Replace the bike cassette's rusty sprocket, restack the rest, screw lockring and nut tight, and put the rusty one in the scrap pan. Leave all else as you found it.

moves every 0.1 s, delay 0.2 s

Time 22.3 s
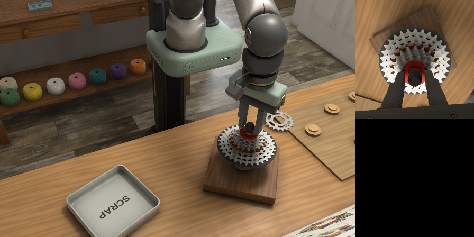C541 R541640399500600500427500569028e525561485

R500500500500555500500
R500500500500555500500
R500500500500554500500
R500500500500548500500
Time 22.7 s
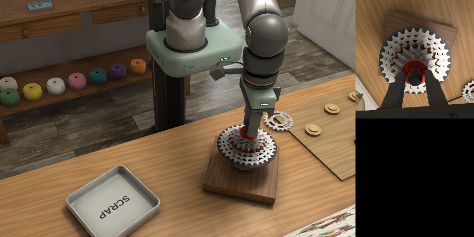C541 R542640399500600500503500600028e530562486

R500500500500541500500
R500500500500530500500
R500501500500519500471
R500501500500509500500
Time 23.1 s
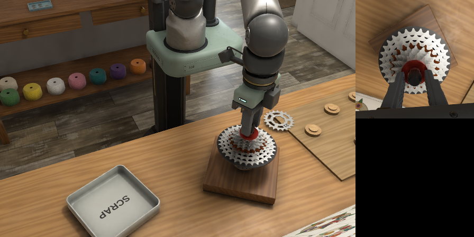C541 R542640399500600500569500572028e535563487

hold
hold
hold
hold
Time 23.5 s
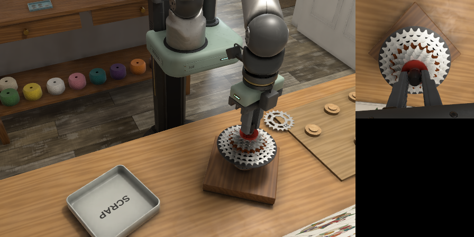C541 R541640399500600500581500559019e536563487

R500500500500477500500
R500500500500453500500
R500500500500445500500
R500500500500445500500
R500500500500445500500
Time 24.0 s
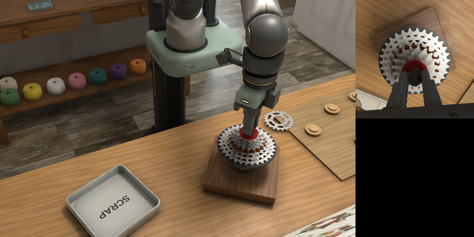C541 R542640399500600500547500588019e534563487

R500500500500445500500
R500500500500445500500
R500500500500445500500
R500500499500445500500
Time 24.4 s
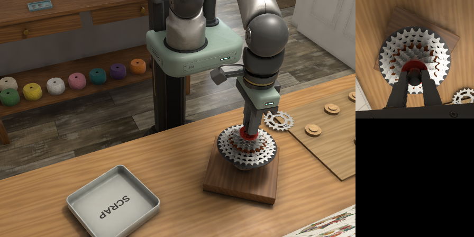C541 R542640399500600500465500594019e529562486

R500500499500445500500e485500496
R500500499500445500500
R500500499500445500500
R500500499500445500500
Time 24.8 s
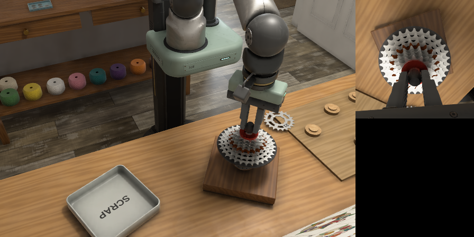C541 R541640399500600500407500536019e523561485

R500500499500444500500
R501500499500444500500
R501500499500445500500
R501500499500445500500
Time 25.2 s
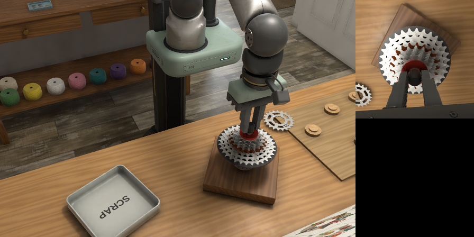C541 R541640399500600500411500454019e518561484

R501500499500445500500
R501500499500445500500
R501500499500445499500
R501500500500445499500
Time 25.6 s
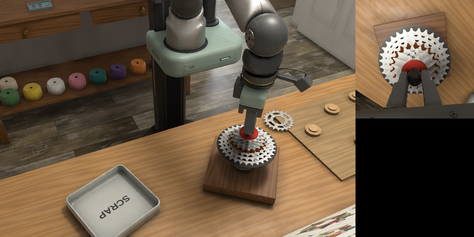C541 R541640399500600500466500406019e513562482

R501500500500445500500
R501500500500445500500
R501500500500445500500
R501500500500451500500
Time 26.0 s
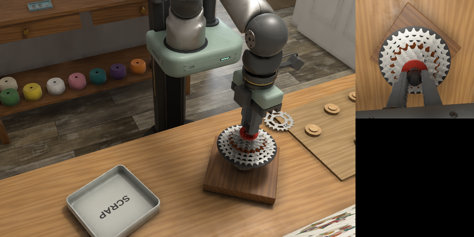C541 R541640399500600500556500417019e508563481

R501500500500459500500e489505496
R501500500500471500500
R501500500500481500510
R501500500500490500509
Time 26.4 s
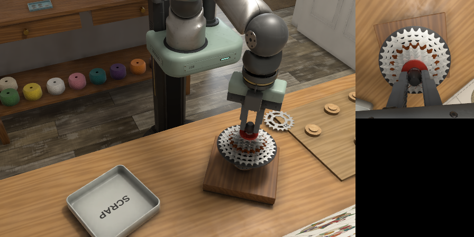C541 R541640399500600500596500472019e503565479

hold
hold
hold
hold
R499500501500524500500
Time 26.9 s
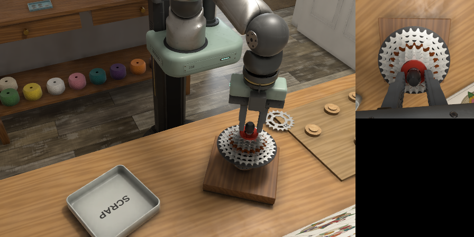C541 R542640399500600500599500484028e502566479

R499500501500547500500
R501499500500554500500
R500500499500555500500
R500500500500555500500
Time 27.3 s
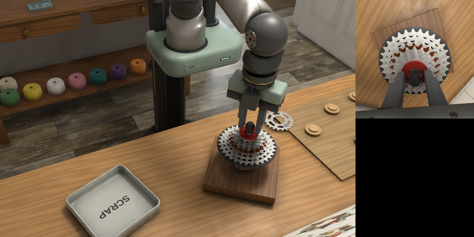C541 R541640399500600500587500451028e504565480

R500500500500555500500
R500500500500556500500
R500500500500555500500
R500500500500555500500
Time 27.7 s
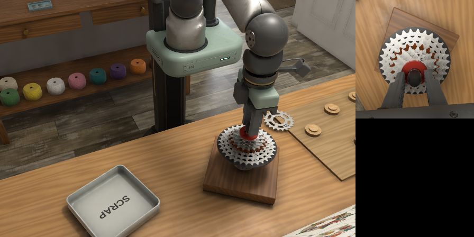C541 R541640399500600500511500401028e510563481

R500500500500555500500
R500500500500555500500
R500500500500555500500
R500500500500555500500
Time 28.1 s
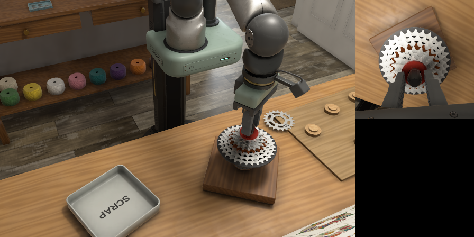C541 R541640399500600500433500426028e515562483

R500500500500555500500
R500500500500555500500
R500500500500555500500e508500502
R500500500500555500500
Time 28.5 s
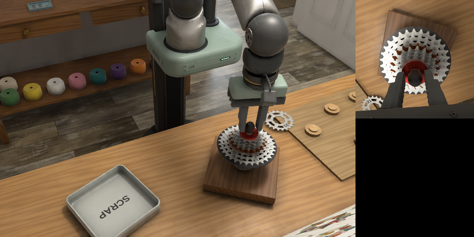C541 R542640399500600500400500501028e520561484

R500500500500555500500
R500500500500556500500
R500500500500556500500
R500501500500555500500
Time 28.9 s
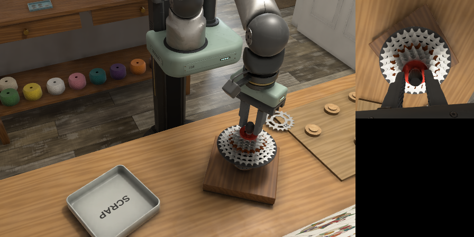C541 R542640399500600500434500575028e525561485

R500501500500555500500
R499500500500555500500
R500500500500554500500
R500500500500548500500
